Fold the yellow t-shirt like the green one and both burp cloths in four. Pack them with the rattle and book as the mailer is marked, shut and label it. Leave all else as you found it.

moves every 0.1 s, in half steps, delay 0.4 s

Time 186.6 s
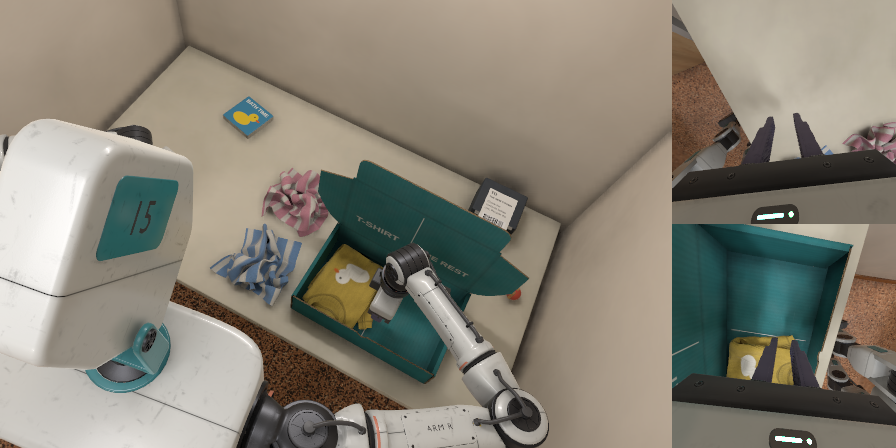C561 R559780342500600501454500411024e589698273 L435775400506600506564491577035e360699373

R479510512
R468500516
R463498520
R470498517
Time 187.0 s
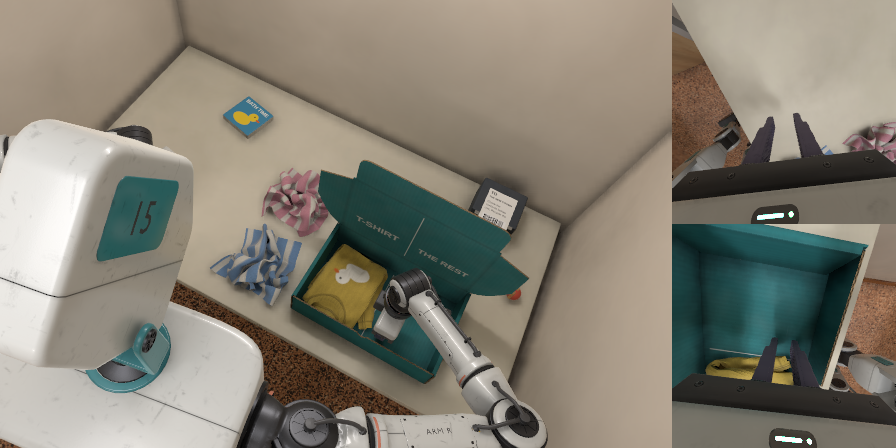C561 R561793339500600500454500411024e589701274 L435775400506600506564491577035e360699373

R482496511
R495482504
R504466498
R507448498
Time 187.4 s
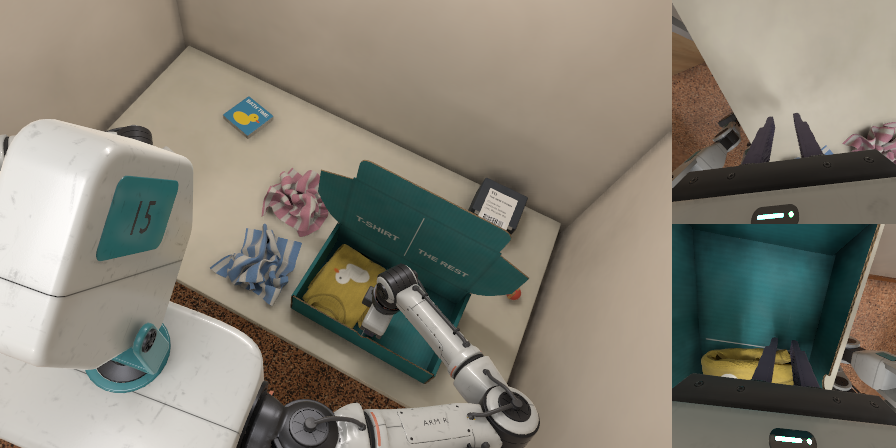C561 R555794342500600500454500411024e588702279 L435775400506600507564491577035e360699373

R504436501500500500497
R502438504500500500496
R502448501
R500470500
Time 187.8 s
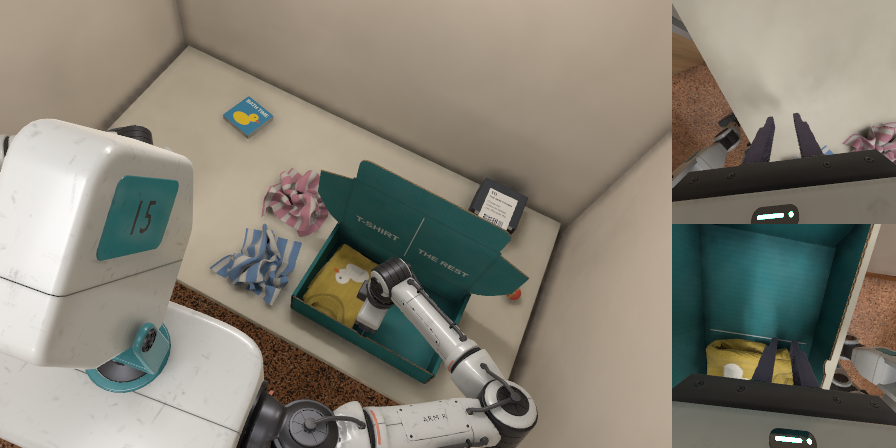C561 R553790343500600500454500411024e588702280 L435775400506600506564491577035e360699373

hold
hold
hold
hold
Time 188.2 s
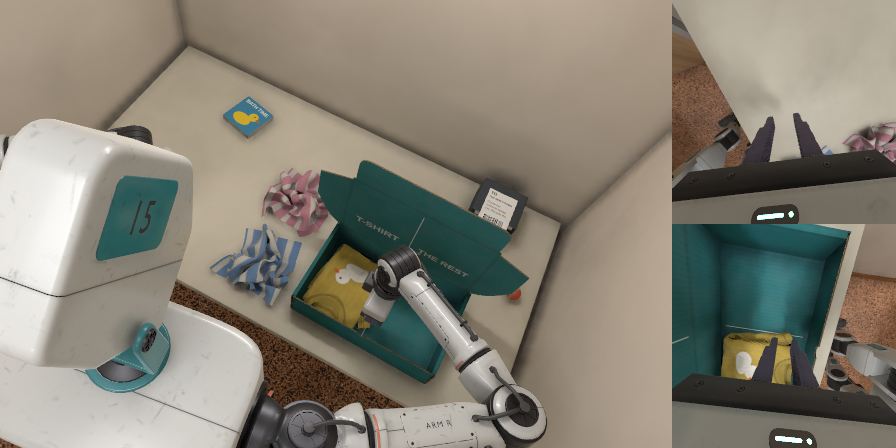C561 R553775343500600501453501411020e589697277 L435775400506600506564491577035e360699373

R500500500500500500503
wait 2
R497500500500508500500
R494500501500518500500
R493502500500526500500
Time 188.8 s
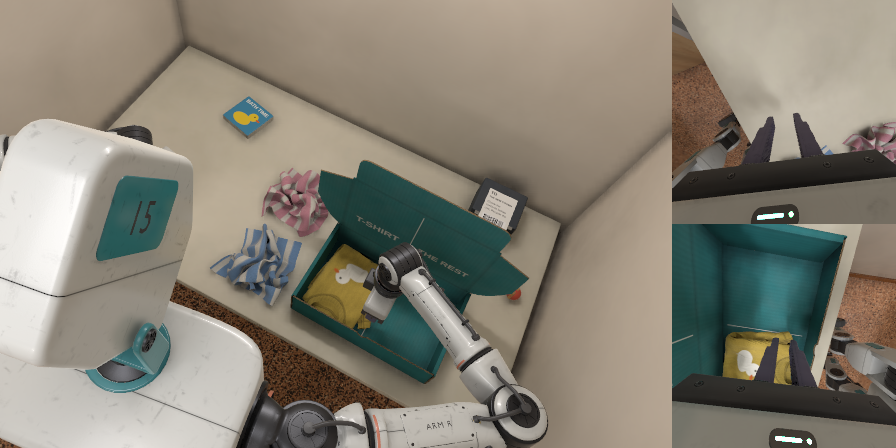C561 R553775343500600500453500411020e589697278 L435775400506600507564491577035e360699373

R490502500500534500500
R488500499500536500500
R488500499500536500500
R488500499500538500500
